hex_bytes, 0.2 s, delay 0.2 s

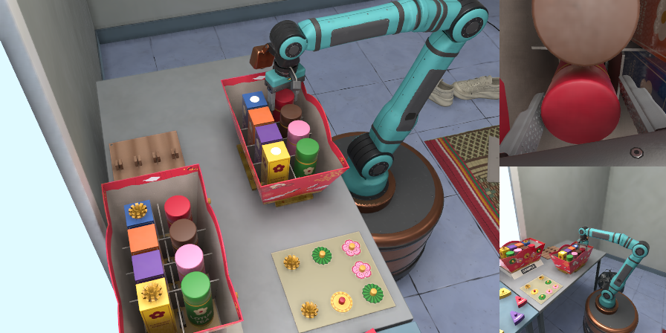R 107 1051 1129, 0 100 0, -86 0 -50, 72. Base. Camera 1188, 0 77 64, 100 -1 0

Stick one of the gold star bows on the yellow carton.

88183E6688038007F3593800800800
